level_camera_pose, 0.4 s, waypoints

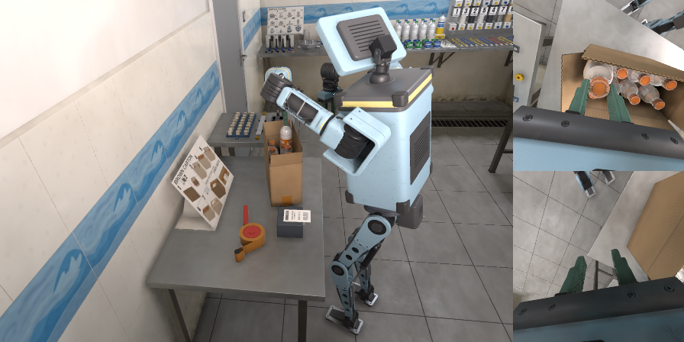R 305 686 1468, 2 100 -2, -83 0 -56, 42. L 93 711 1481, 4 100 -1, 7 -1 -100, 29. Base. Camera 1044, -4 56 83, 100 7 0
R576672617502600498417500444042 L523678620504600499507499400029 B500500500

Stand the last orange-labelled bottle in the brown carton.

R576672617502600498417500445042 L523701620504600499507499400023
